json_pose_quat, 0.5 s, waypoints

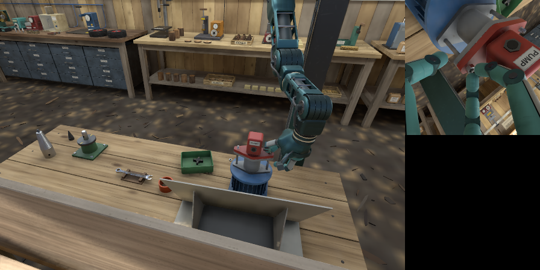R -11 415 211, 49 -49 -72, 51 -51 69, 27, tips 0 -47 153, 10 6 152, -6 3 150. Base. Camera 3 1066 692, 29 -78 -56, -94 -34 -1
{"arm": {"position": [-0.011, 0.415, 0.211], "rotation": [0.346, 0.857, 0.354, 0.141], "gripper": 0.027, "thumb": [0.000, -0.047, 0.153], "index": [0.010, 0.006, 0.152], "middle": [-0.006, 0.003, 0.150]}, "base": [0.000, 0.000, 0.000]}

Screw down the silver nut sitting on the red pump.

{"arm": {"position": [-0.011, 0.415, 0.213], "rotation": [0.346, 0.857, 0.354, 0.142], "gripper": 0.033, "index": [0.011, 0.007, 0.152], "middle": [-0.012, 0.007, 0.152]}}
